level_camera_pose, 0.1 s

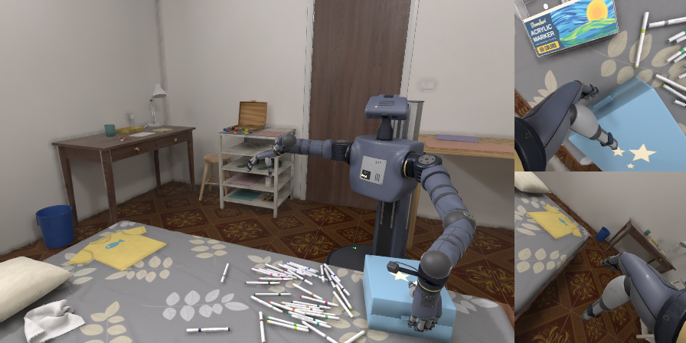R 13 444 1528, -20 98 7, -93 -21 30, 96, tips 15 -12 123, 21 106 124, 4 106 125, -13 107 122, -28 104 102. L 474 659 819, 19 60 78, 14 -80 58, 96, tips 15 12 123, 21 -106 124, 4 -106 125, -13 -107 122, -28 -104 102. Base. Camera 791, 0 28 96, 100 0 0
R503611632480598507407479530096t500500500i500500500m500500500r500500500l500500500 L619665455519560578514420558096t500500500i500500500m500500500r500500500l500500500 B500500500

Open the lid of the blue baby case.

L619666455519559578514420558096
